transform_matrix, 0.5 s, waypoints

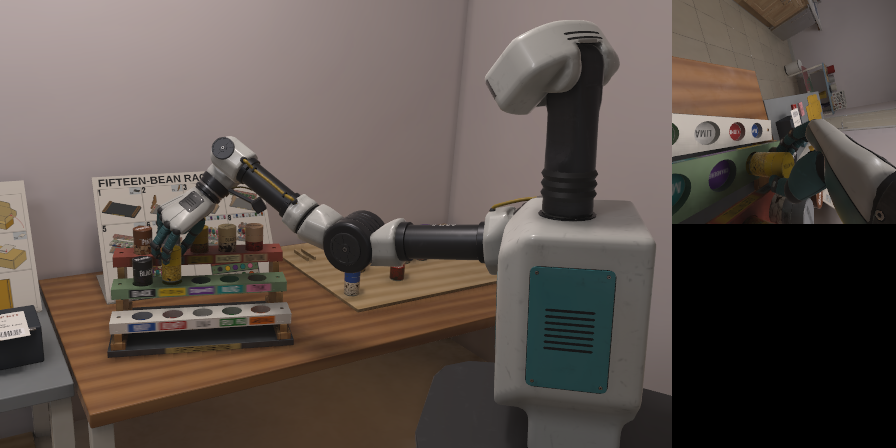R 740 -249 175, 45 -12 -89, 25 97 -1, 32, tips 16 22 124, 24 68 126, 6 69 125, -10 43 56, -22 42 51. Base. Camera 74 832 612, 28 -92 -28, -95 -30 4
matrix: -0.857 0.252 0.449 0.740 0.220 0.968 -0.122 -0.249 -0.465 -0.006 -0.885 0.175; gripper: 0.032; thumb: 0.016 0.022 0.124; index: 0.024 0.068 0.126; middle: 0.006 0.069 0.125; ring: -0.010 0.043 0.056; little: -0.022 0.042 0.051
base: 0.000 0.000 0.000

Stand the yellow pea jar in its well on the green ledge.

matrix: -0.857 0.252 0.449 0.740 0.220 0.968 -0.123 -0.249 -0.465 -0.006 -0.885 0.171; gripper: 0.017; thumb: 0.016 0.040 0.120; index: 0.023 0.058 0.124; middle: 0.006 0.061 0.122; ring: -0.010 0.043 0.055; little: -0.021 0.041 0.052
base: 0.000 0.000 -0.001
